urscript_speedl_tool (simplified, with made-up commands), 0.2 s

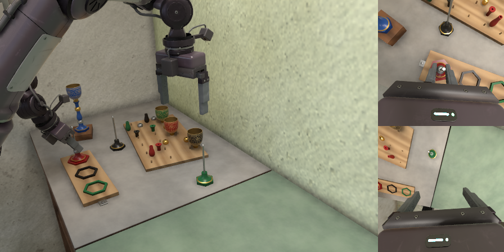R -31 295 773, 0 100 0, 76 0 -65, 110. L -403 524 1032, 36 85 37, 71 0 -70, 21. Base. Camera 1406, -3 42 91, 100 6 0

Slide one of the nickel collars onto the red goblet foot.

right: speedl(in_tool([0.000, 0.000, 0.000, 0.00, 0.00, 0.00]), a=5)
right: rq_move(0)
left: speedl(in_tool([0.000, -0.003, 0.000, 0.00, 0.00, 0.00]), a=5)
left: rq_move(181)
set_base([0.000, 0.000, 0.00])
